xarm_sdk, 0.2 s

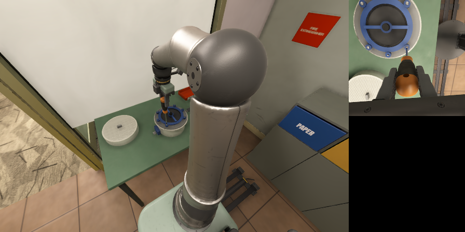R 451 -96 300, 0 0 -100, -100 -9 0, 31. Base. Camera 2 110 723, 59 -34 -73, -50 -86 0
arm.set_servo_cartesian([450.6, -95.6, 299.6, 179.9, -0.2, -85.1])
arm.set_gripper_position(239)
base.move(0.0, 0.0, 0.0)

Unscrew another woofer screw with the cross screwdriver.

arm.set_servo_cartesian([451.6, -96.2, 298.6, 180.1, 0.1, -114.7])
arm.set_gripper_position(164)
